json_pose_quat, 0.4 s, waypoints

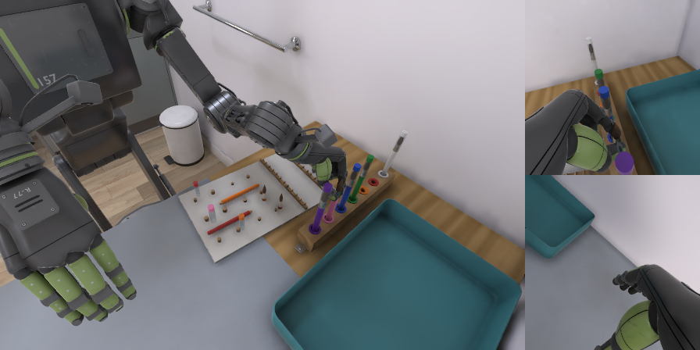R 522 -133 245, 0 0 -100, 100 0 0, 96, tips 15 -12 123, 21 106 124, 4 106 125, -13 107 122, -28 104 102. L 632 272 143, 49 -2 -87, -3 -100 0, 0, tips 17 -35 124, 17 -54 124, 7 -45 63, -10 -43 56, -22 -42 51. Base. Camera 769 -98 570, -48 49 -73, 70 71 2
{"right": {"position": [0.522, -0.133, 0.245], "rotation": [0.000, -0.707, -0.707, 0.000], "gripper": 0.096, "thumb": [0.015, -0.012, 0.123], "index": [0.021, 0.106, 0.124], "middle": [0.004, 0.106, 0.125], "ring": [-0.013, 0.107, 0.122], "little": [-0.028, 0.104, 0.102]}, "left": {"position": [0.632, 0.272, 0.143], "rotation": [0.005, 0.967, -0.016, 0.254], "gripper": 0.000, "thumb": [0.017, -0.035, 0.124], "index": [0.017, -0.054, 0.124], "middle": [0.007, -0.045, 0.063], "ring": [-0.010, -0.043, 0.056], "little": [-0.022, -0.042, 0.051]}, "base": [0.000, 0.000, 0.000]}

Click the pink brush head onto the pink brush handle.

{"right": {"position": [0.525, -0.132, 0.244]}, "left": {"position": [0.632, 0.273, 0.143], "rotation": [0.010, 0.970, -0.015, 0.241], "gripper": 0.008, "thumb": [0.016, -0.028, 0.125], "index": [0.016, -0.062, 0.125], "middle": [0.006, -0.045, 0.064], "ring": [-0.010, -0.043, 0.057], "little": [-0.021, -0.041, 0.052]}}
